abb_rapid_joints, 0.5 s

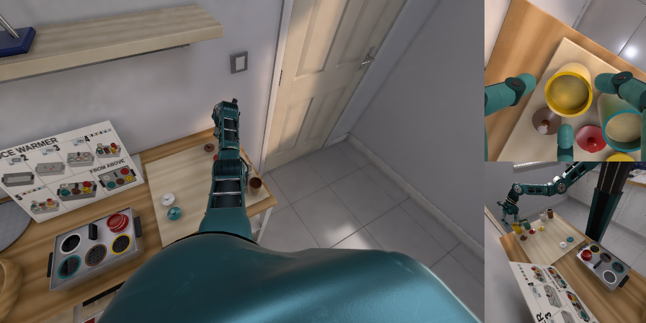R joints 24 51 48 20 -50 149, 707 -240 971, 22 -8 -97, -97 0 -22, 67, tips 0 -42 153, 36 21 152, -36 21 152. Torso joints 722. Base. Camera 95 -32 1606, 52 -26 -82, -45 -89 0
MoveAbsJ [23.5,51.4,48.0,19.8,-49.5,149.4], vmax, fine, tool0;
g_MoveTo 67.1;
Set_thumb [0.0,-41.9,152.6];
Set_index [36.3,20.9,152.5];
Set_middle [-36.1,20.9,152.3];
Set_torso [722.0];
Set_base [0.0,0.0,0.0];

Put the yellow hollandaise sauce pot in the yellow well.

MoveAbsJ [23.6,51.4,41.9,21.9,-43.7,146.3], vmax, fine, tool0;
g_MoveTo 67.5;
Set_thumb [0.0,-42.1,152.6];
Set_index [36.4,21.3,152.5];
Set_middle [-36.2,21.2,152.3];
